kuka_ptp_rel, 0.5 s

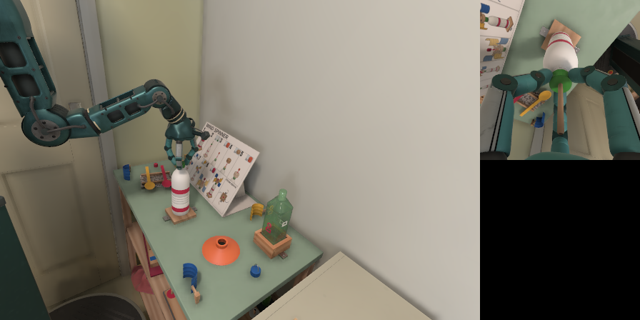R joints 49 1 114 8 -76 170, 333 -262 220, 1 1 -100, -80 61 0, 23, tips 0 -20 152, 18 11 152, -16 9 152. Torso joints 836. Base. Camera -305 -602 587, 88 19 -43, 26 -96 11

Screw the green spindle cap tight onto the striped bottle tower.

PTP_REL {A1 0.33, A2 0.10, A3 -0.17, A4 1.85, A5 -0.12, A6 -2.88}
GRIP(26.7)
SET_thumb({thumb_x 0.0, thumb_y -19.3, thumb_z 9.3})
SET_index({index_x 24.7, index_y 14.8, index_z 13.9})
SET_middle({middle_x -24.4, middle_y 13.4, middle_z 14.7})
